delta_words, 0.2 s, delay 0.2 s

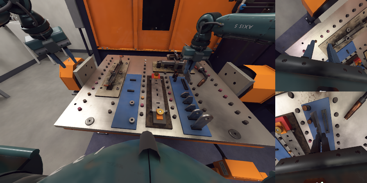R 264 269 421, 0 100 0, 100 0 -9, 6. L -303 193 375, 3 96 27, 81 -18 56, 38. Base. Head 5 45. Camera 380, 0 71 71, 100 0 0

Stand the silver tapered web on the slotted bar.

R left 85 down 3 near 42 tipaway 0 close 6 L right 0 tipaway 0 B500500500 E499500
